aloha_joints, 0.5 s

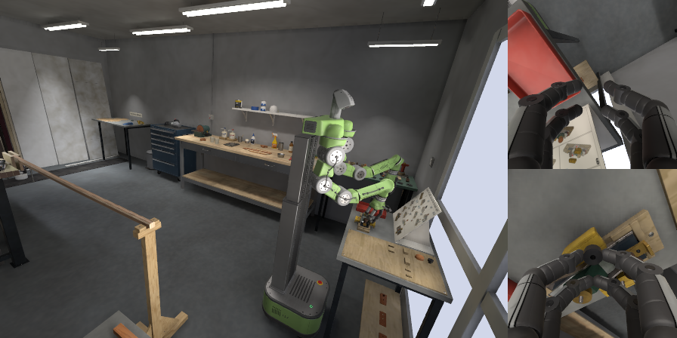R joints -42 -10 59 59 134 142 -65, 366 104 55, -12 8 -99, -58 -81 0, 17, tips 18 -15 146, 18 18 147, -18 7 143, -18 -5 143. L joints 38 -1 66 51 113 156 -48, 441 475 135, 0 0 -100, 54 84 0, 26, tips 18 21 146, 18 -21 147, -18 -21 147, -18 21 147. Torso joints 794. Base. Camera 278 -1433 766, -44 84 -32, 87 49 8
[0.656, -0.023, 1.159, 0.883, 1.971, 2.726, -0.833, 0.20, 0.018, 0.021, 0.146, 0.018, -0.021, 0.147, -0.018, -0.021, 0.147, -0.018, 0.021, 0.147, -0.727, -0.182, 1.028, 1.038, 2.331, 2.470, -1.132, 0.14, 0.018, -0.015, 0.146, 0.018, 0.018, 0.147, -0.018, 0.007, 0.143, -0.018, -0.005, 0.143, 0.794, 0.000, 0.000, 0.000]

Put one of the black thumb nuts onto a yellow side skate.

[0.656, -0.027, 1.164, 0.883, 1.969, 2.727, -0.834, 0.20, 0.018, 0.021, 0.146, 0.018, -0.021, 0.147, -0.018, -0.021, 0.147, -0.018, 0.021, 0.147, -0.658, -0.030, 0.838, 1.084, 2.355, 2.577, -0.378, 0.02, 0.018, -0.006, 0.143, 0.018, 0.006, 0.143, -0.018, 0.006, 0.143, -0.018, -0.004, 0.143, 0.794, 0.000, 0.000, 0.000]
